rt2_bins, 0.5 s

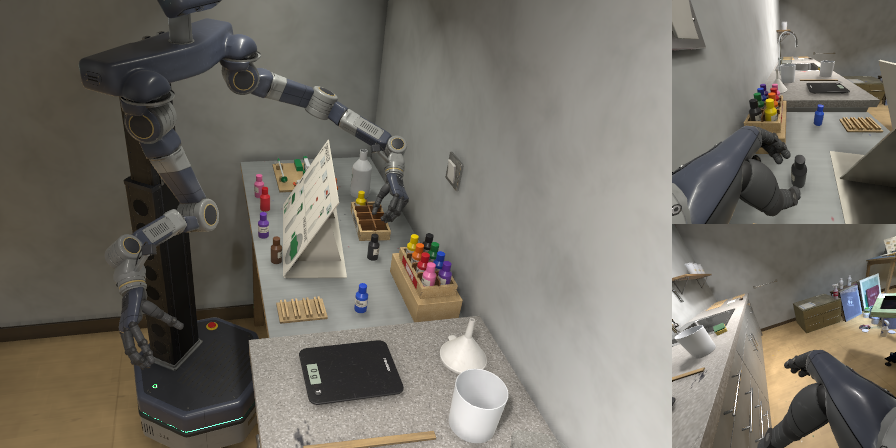R 359 -560 141, 76 7 -64, 9 -100 0, 96, tips 15 -12 123, 21 106 124, 4 106 125, -13 107 122, -28 104 102. L 586 213 129, -27 -53 -80, -82 56 -9, 40, tips 15 -19 125, 23 -74 125, 6 -74 125, -10 -40 66, -21 -39 59. Base. Camera 1037 -1272 1067, -32 78 -54, 91 41 6

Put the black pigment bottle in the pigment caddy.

0 128 127 128 128 128 128 0 128 128 128 128 128 128 128 128 128 128 128 128 128 128 128 143 101 131 146 136 141 148 128 128 128 128 128 128 128 128 128 128 128 128 128 128 128 128 128 128
